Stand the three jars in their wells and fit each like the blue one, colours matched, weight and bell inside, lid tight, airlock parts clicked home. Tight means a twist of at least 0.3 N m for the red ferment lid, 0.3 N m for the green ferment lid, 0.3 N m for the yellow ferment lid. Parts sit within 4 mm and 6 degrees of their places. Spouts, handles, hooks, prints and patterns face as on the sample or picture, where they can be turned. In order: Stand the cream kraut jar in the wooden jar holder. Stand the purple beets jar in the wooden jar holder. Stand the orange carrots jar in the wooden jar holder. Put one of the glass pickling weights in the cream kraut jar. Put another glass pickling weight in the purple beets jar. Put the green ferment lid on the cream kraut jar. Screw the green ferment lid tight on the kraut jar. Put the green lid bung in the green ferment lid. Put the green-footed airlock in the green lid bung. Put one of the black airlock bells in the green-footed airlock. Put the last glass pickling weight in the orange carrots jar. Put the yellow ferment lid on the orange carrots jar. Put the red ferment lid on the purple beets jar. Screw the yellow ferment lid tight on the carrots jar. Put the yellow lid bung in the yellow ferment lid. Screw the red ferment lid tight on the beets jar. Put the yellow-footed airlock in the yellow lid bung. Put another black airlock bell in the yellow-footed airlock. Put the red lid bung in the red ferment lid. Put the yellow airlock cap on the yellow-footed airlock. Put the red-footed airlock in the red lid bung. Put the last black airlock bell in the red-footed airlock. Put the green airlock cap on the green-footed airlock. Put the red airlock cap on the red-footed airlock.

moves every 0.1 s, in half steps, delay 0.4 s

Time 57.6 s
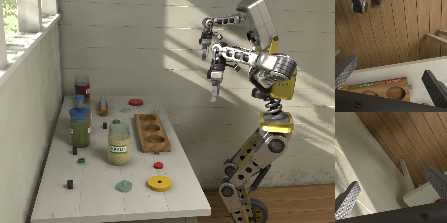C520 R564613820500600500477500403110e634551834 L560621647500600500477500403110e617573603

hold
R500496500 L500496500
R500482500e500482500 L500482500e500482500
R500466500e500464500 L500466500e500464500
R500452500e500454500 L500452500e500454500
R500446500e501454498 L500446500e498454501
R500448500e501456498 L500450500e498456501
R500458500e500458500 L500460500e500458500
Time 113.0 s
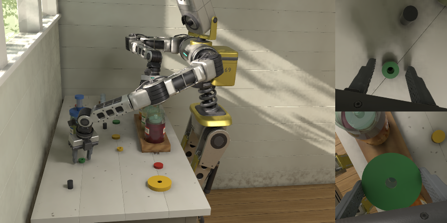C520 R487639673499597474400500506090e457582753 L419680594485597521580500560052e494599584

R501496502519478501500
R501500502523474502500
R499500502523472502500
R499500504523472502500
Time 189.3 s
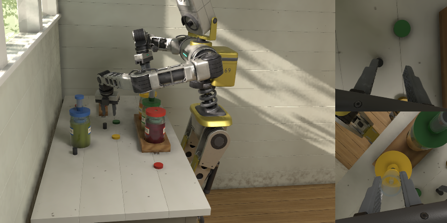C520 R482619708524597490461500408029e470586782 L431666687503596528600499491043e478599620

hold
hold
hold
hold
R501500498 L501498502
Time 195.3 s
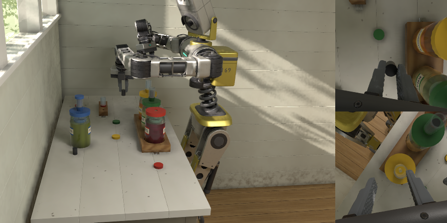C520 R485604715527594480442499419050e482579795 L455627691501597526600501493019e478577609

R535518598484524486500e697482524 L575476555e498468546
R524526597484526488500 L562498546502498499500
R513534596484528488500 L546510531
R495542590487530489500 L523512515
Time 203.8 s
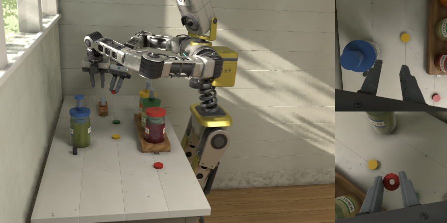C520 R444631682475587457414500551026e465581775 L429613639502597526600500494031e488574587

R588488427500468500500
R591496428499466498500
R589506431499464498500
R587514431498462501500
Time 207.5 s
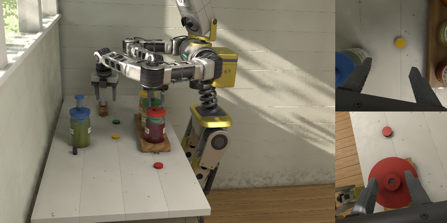C520 R494632640507587450401500488045e456582731 L439635650501597525600500494064e489584585

L516598521
L512594515
L507578511
L503556505
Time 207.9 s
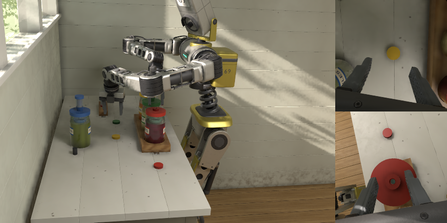C520 R493631640506587450401500488045e456581731 L444655657502597526600500494064e489594588

L502528501
hold
L500500500
hold
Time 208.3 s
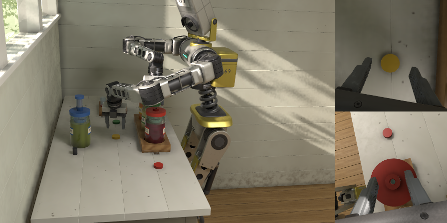C520 R493631640506587450401500488045e456581730 L446672660502597526600500494064e489603591

L500502500
L499516498
L499530498
L500538500
L501534502
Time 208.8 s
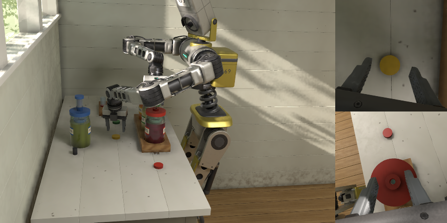C520 R494631640507587450401500488045e456581730 L446673660502597526600500494064e489603591

L500524500
L498512501
L500504500
hold
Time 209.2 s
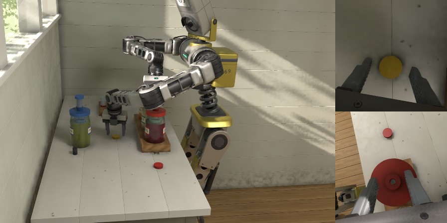C520 R494631640506587450401500488045e456581730 L446680660502597526600500494064e490607593

L499500498500500500460
L500500500500500500460
L500500500500500500460
L500500500500500500490
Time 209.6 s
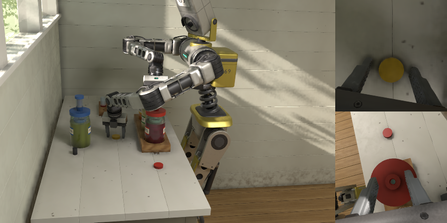C520 R494631640506587450401500488045e456581730 L446682660502597526600500494064e490608593

L500500500500500500490
L500500500500500500490
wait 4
R493480519501500502504 L500494500
R486460539500498500500 L500486500
R482446563496494499500 L500478500
R482442581494492500500 L501472502e496480493
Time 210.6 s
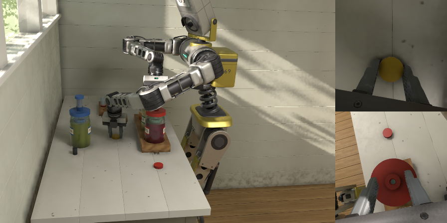C520 R494631640506587450401500488045e456581731 L446682660502597526600500494039e490608593

R484446593491490498500 L502460506
R485452597489490499500 L504448507
R485460599489492499500e544506635 L507434512
R484468602491492498500e560508633 L511424518
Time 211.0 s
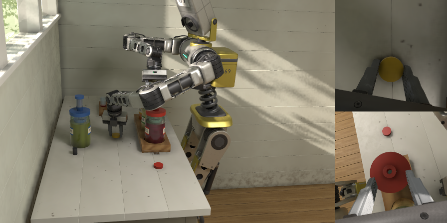C520 R490622650508586449401500485049e456577746 L446678660501597526600500494039e490605592

R478474603491490496500e578516630 L515418525
R472480603491490496500e588520619 L518418528
R466488604493492498500e596516605 L521416534
R461496603498494499500 L522416537500502500500
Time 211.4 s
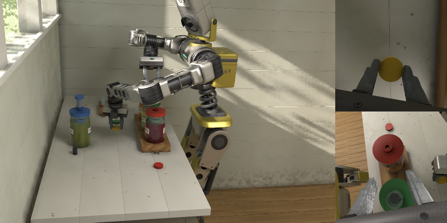C520 R487612670512581443402499479049e465578774 L447666662501597526600500494039e488598590

R455504601499494498500 L526418543
R447510597500494500500 L529418546
R442518592502496501500 L534420549
R437524589506498500500 L537422552
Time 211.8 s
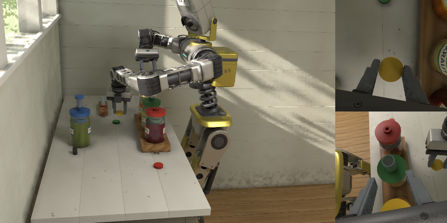C520 R481608692516578439404500473049e485582797 L451648668501597526600500494039e486590592

R432530585509498502500 L540428558
R426538580511498503500 L546432562
R424544572513500503500 L551440567
R421548567514500505500 L556450572
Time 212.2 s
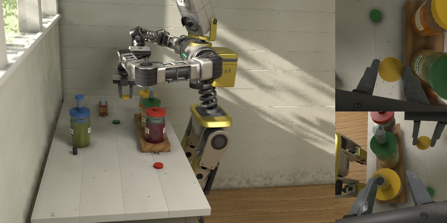C520 R469611713518578440405499470049e498582805 L458631678501597526600500493039e482581598

R419554561516500506500 L561470575
R418558557518502506500 L563490574
R416562549520502507500e461510477 L551508561502498499500
R417566545520502507500e458508474 L536516542
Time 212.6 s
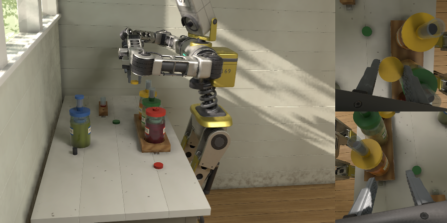C520 R454619729518582446405500469049e497584805 L468617692501597525600500493039e478573609

R418570541520504507500 L518514522
R421576538520504507500 L506506507
R428582534520502507500
R437582529519500507500
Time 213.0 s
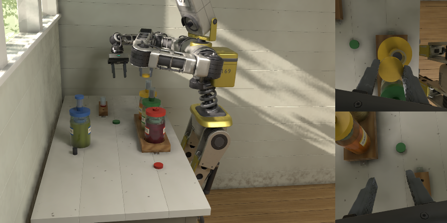C520 R436631741514589457405500470049e489586800 L480615706501597526600500494039e476571621

R454572523514500507500
R471554516509500504500
R488530507505500503500
hold
